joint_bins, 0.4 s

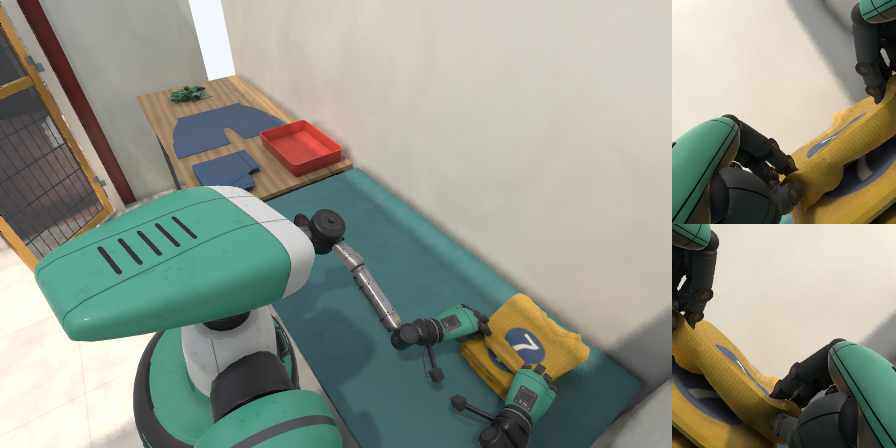R joints 14 26 -6 100 60 -24 -36, 619 -210 895, 68 24 -69, 62 32 72, 2, tips 14 44 122, 23 60 127, 2 60 128, -13 51 122, -27 51 109. L joints 81 15 -107 90 -16 -71 106, 603 -72 893, 71 -7 -70, -69 14 -71, 0, tips 20 -47 122, 24 -61 127, 4 -53 124, -12 -49 122, -28 -51 109. Torso joints 247. Base. Camera 73 -381 1717, 30 69 -66, 91 -42 -2

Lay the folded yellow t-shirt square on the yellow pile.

121 130 129 132 131 132 126 0 128 128 128 128 128 128 128 128 128 128 128 128 128 128 128 125 128 127 131 125 123 129 0 128 128 128 128 128 128 128 128 128 128 128 128 128 128 128 128 128 128 128
